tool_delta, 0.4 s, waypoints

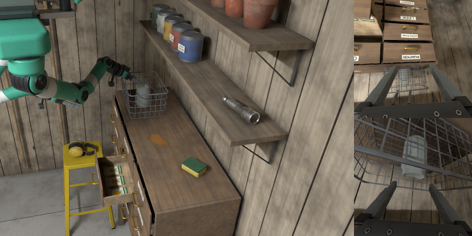R -158 796 1680, 65 58 49, -60 0 80, 80. L -493 909 1588, 73 54 42, -50 0 87, 80. Base. Camera 1242, 4 52 85, 100 -7 0

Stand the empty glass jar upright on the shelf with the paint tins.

R512499542500500500500 L500500500 B500500500
